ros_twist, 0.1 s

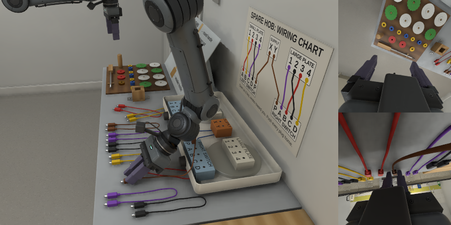R 69 -463 21, -73 9 -68, -13 -99 0, 17. L 214 239 215, 0 0 -100, 0 -100 0, 94. Base. Camera -61 -1012 589, 35 77 -54, 91 -40 1

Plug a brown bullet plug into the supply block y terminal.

right_twist: {linear: {x: 0.000, y: 0.000, z: 0.000}, angular: {x: 0.00, y: 0.00, z: 0.00}}
right_gripper: {position: 0.000}
left_twist: {linear: {x: 0.000, y: 0.000, z: 0.000}, angular: {x: 0.00, y: 0.00, z: 0.00}}
left_gripper: {position: 0.094}
cmd_vel: {linear: {x: 0.000, y: 0.000}, angular: {z: 0.00}}
